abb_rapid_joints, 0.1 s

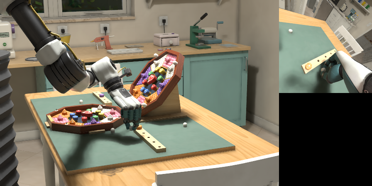R joints -18 38 99 6 -102 126, 223 -526 836, 1 0 -100, -51 -86 0, 2, tips 15 33 124, 16 58 125, 6 44 69, -10 40 61, -21 40 55. Torso joints 446. Base. Camera -1301 -821 1331, 96 17 -24, 17 -99 -2
MoveAbsJ [-17.8,37.7,99.4,6.3,-101.9,126.5], vmax, fine, tool0;
g_MoveTo 2.4;
Set_thumb [14.8,33.4,124.0];
Set_index [16.3,57.9,125.2];
Set_middle [6.3,43.7,69.4];
Set_ring [-9.8,40.0,61.4];
Set_little [-21.2,39.6,55.2];
Set_torso [445.8];
Set_base [0.0,0.0,0.0];

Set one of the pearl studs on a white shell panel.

MoveAbsJ [-17.6,40.3,105.2,8.1,-106.2,123.8], vmax, fine, tool0;
g_MoveTo 0.0;
Set_thumb [15.9,44.0,121.1];
Set_index [17.8,47.9,121.6];
Set_middle [6.3,43.7,66.4];
Set_ring [-9.8,40.0,58.4];
Set_little [-21.1,40.6,54.0];
Set_base [-0.1,-0.2,0.0];
